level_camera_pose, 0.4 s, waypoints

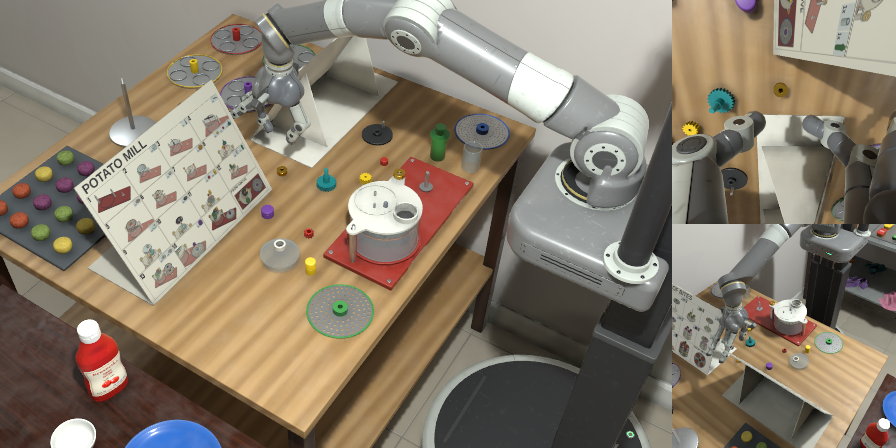R -130 1235 1494, -4 100 3, -83 -5 55, 40, tips 0 -33 176, 30 119 162, 0 31 178, -30 124 157. Camera 1373, 0 72 69, 100 0 0
R467809623496600503417495555040t500500500i500500500m500500500r500500500

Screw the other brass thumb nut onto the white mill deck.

R467837623496600503416495554040i500506494
